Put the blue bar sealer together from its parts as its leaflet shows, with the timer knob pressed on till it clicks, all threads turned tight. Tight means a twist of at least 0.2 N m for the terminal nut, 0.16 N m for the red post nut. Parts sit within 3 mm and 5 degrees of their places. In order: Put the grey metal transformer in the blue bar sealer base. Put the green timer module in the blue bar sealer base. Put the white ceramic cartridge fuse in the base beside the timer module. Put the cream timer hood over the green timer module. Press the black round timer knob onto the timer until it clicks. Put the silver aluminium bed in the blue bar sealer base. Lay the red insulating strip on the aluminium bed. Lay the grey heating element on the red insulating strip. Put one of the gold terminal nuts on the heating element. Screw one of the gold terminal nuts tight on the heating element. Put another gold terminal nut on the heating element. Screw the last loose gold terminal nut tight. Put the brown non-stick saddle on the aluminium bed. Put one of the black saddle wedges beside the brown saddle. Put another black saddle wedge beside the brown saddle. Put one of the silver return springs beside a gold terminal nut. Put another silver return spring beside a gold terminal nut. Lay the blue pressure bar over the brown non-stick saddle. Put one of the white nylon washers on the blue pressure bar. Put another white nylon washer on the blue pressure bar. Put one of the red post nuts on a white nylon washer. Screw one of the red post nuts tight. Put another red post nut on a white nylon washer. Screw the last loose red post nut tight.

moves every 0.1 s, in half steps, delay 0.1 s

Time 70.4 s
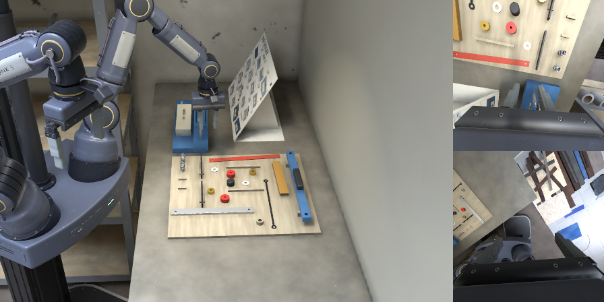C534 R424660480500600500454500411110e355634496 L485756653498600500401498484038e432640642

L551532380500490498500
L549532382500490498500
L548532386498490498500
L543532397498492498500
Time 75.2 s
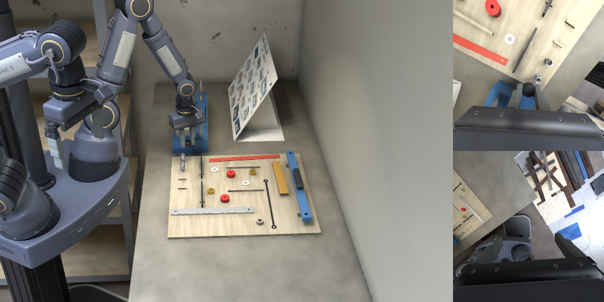C534 R424660480500600500454500411110e355634496 L465769653501600499412500453024e430640643

L479486626500484502500
L491486625500486500500
L497486625502486500500
L501488618502486500500
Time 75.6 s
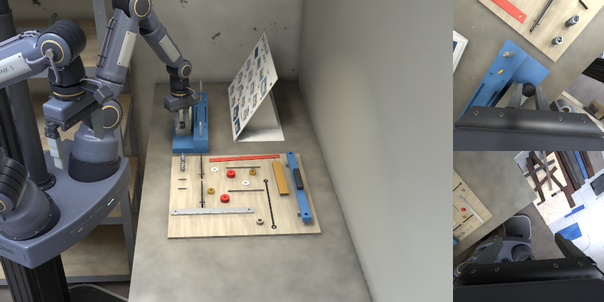C534 R424660480500600500454500411110e355634496 L459766679500600499418500443024e429642648

L502494604502490500500
L499508572
L499520538500498500500
L499516512
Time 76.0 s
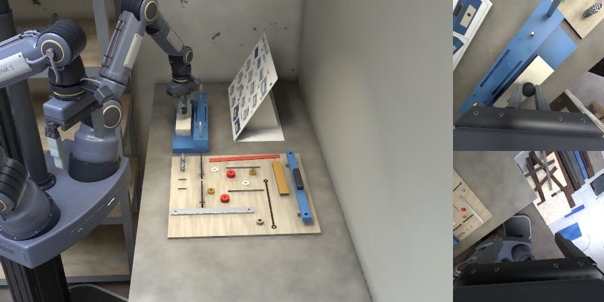C534 R424660480500600500454500411110e355634496 L459765701500600500422500438024e434648656

L498506502
hold
hold
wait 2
L498498498
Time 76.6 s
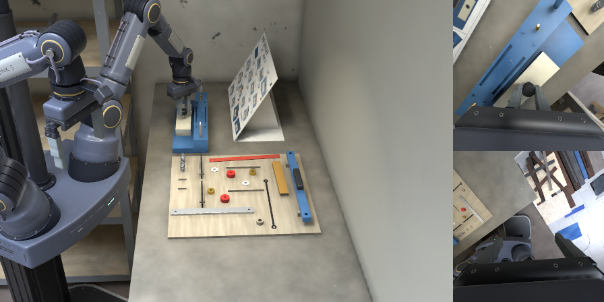C534 R424660480500600500454500411110e355634496 L459768702500600500422500437024e435650658

hold
L498498498
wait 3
L498502498502500498500
L498506498
L498508498
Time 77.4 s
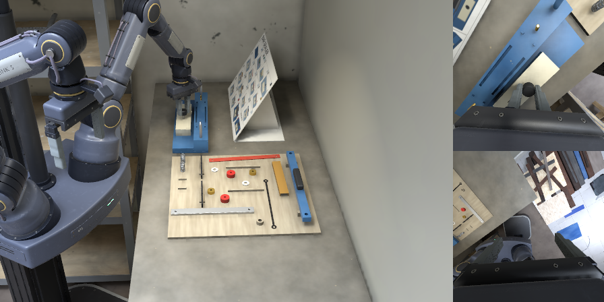C534 R424660480500600500454500411110e355634496 L459768702500600500422501437024e435650657

L498508500
L498508500
L498508500
L498508498
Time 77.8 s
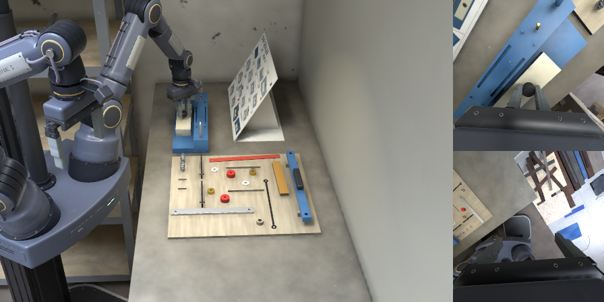C534 R424660480500600500454500411110e355634496 L459770702500600500422501437024e435651658

L498506498
L498506500
L498508500
hold
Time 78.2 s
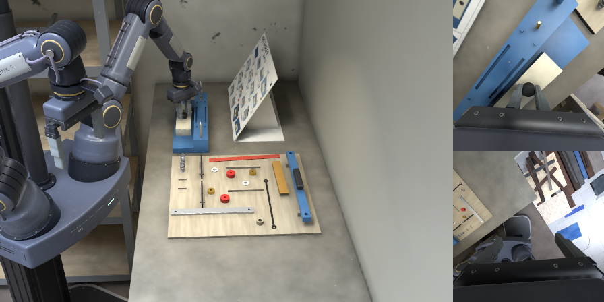C534 R424660480500600500454500411110e355634496 L459772702500600501422501437024e436651659

hold
L498504498
L498510498
L498512498
L498516498
L498518498
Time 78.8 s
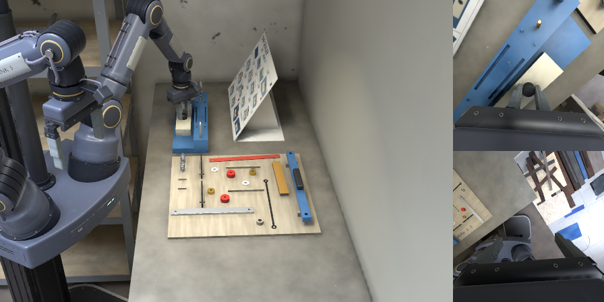C534 R424660480500600500454500411110e355634496 L459772702501600501422501437024e436652660

hold
hold
L498508498
L498500498498500500510
L498500498500500500509
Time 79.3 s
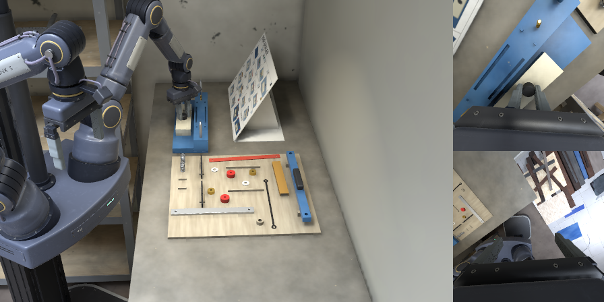C534 R424660480500600500454500411110e355634496 L459773702501600501422501437024e436652660

hold
hold
hold
hold
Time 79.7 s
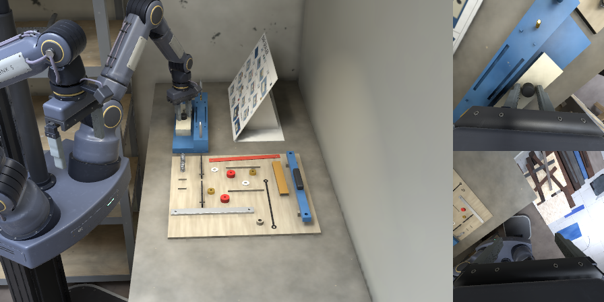C534 R424660480500600500454500411110e355634496 L459773702500600501422501437034e436652660

L498496500
hold
hold
hold
L500474496
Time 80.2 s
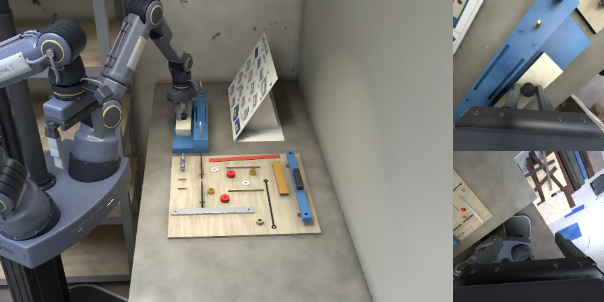C534 R424660480500600500454500411110e355634496 L459773702501600501422501437033e436652659

L499450486500498500500
L502446452500494500500
L506460413500488500500
L508478385498480500500
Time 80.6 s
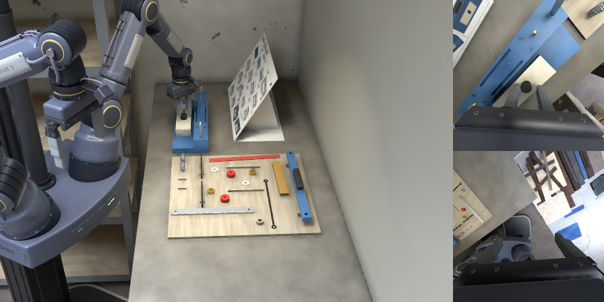C534 R424660481500600500454500411110e355634496 L460765698501600501423501436033e433646654

L507492373498474500503
L508500369498470500500
L508502369500470500500
L508500369500468500500
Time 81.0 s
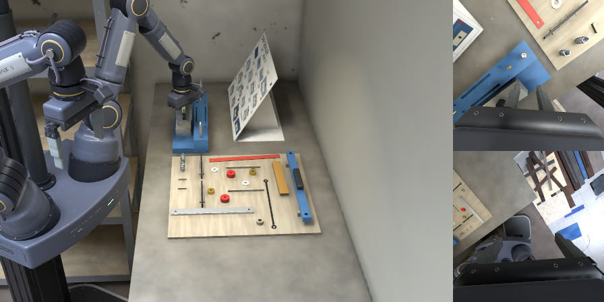C534 R424660480500600500454500411110e355634496 L462762672501600501436501423033e427639644

L508500367498468500500
L509500371498468500500
L509502371498468500500
L508502369498468500500
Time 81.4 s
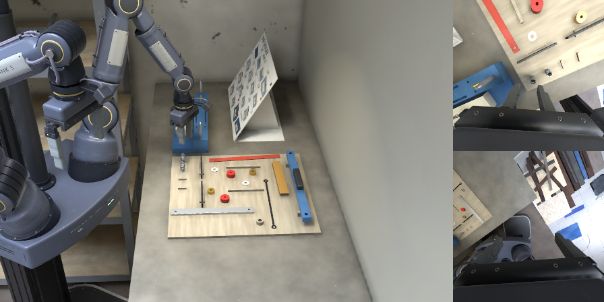C534 R424660480500600500454500411110e355634496 L465763644500600501454501411036e425637640

L508500367498468500500
L508500369498466500500
L509500373498466500500
L509500371498468500500
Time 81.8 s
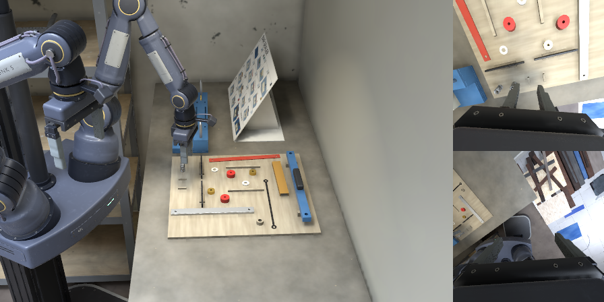C534 R424660480500600500454500411110e355634496 L468763617500600501476501403036e431637635

L508502369498468500500
L509502373498472500500
L508504387498478500500
L504516417
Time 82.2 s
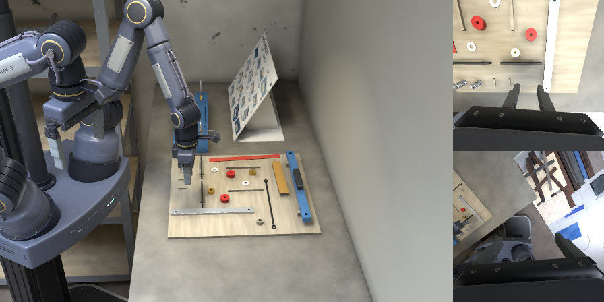C534 R424660480500600500454500411110e355634496 L470764590500600501497501400036e442640622

L501526458498494500500
L501520486
hold
hold
